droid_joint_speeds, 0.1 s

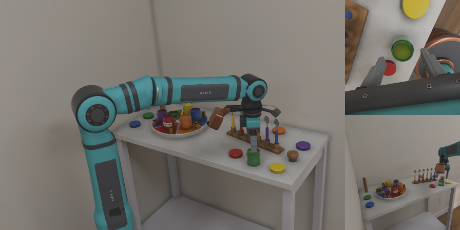R joints 73 -5 107 0 78 -151, 222 -515 946, 0 0 -100, -98 19 0, 70. Base. Camera -1040 -204 1690, 91 -2 -42, -7 -99 -11

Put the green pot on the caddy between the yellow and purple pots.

[0.00, 0.02, 0.13, 0.00, -0.15, 0.00, 0.36, 0.000, 0.000, 0.00]
